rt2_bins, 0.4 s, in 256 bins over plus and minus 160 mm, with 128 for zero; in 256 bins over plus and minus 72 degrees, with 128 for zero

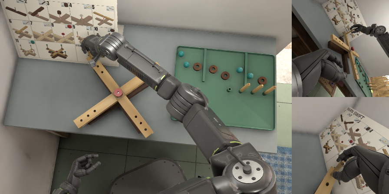R 654 -13 133, -4 26 -97, 96 27 3, 29, tips 12 18 104, 20 59 106, 5 60 106, -9 34 52, -18 33 47. L 287 110 107, 1 -100 1, -91 0 41, 8, tips 12 -25 105, 13 -54 106, 6 -37 62, -8 -33 55, -18 -33 50. Base. Camera 187 -37 1130, 23 -10 -97, -40 -92 0

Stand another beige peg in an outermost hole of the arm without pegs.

0 128 128 144 128 128 128 161 128 128 128 127 129 128 128 128 128 128 127 129 128 128 129 128 128 128 128 128 128 230 128 128 128 128 128 128 128 128 128 128 128 128 128 128 128 128 128 128
